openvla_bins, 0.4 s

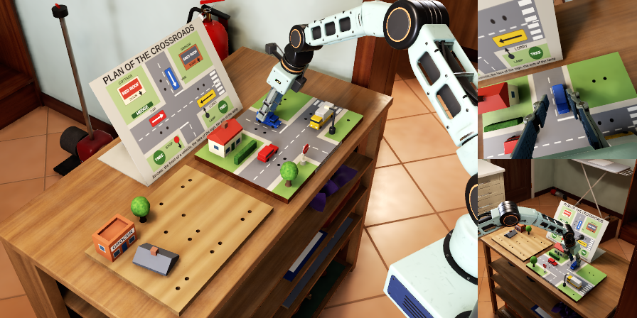R 83 -141 1544, -30 55 78, 58 -55 61, 44. Camera 985, -2 -75 -66

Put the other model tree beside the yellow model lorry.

89 133 70 129 118 124 92
